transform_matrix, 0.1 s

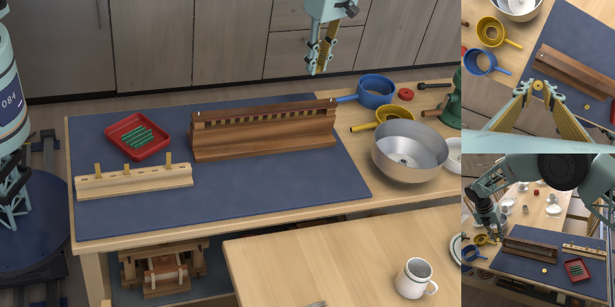R 970 277 212, 0 0 -100, -67 -75 0, 26. Base. Camera 1019 -1042 1081, -14 70 -69, 96 27 8
matrix: 0.745 -0.667 -0.002 0.970 -0.667 -0.745 -0.001 0.277 -0.001 0.002 -1.000 0.212; gripper: 0.026
base: 0.000 0.000 0.000

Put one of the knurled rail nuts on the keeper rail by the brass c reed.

matrix: 0.911 -0.412 -0.001 1.001 -0.412 -0.911 -0.002 0.249 -0.001 0.002 -1.000 0.212; gripper: 0.000
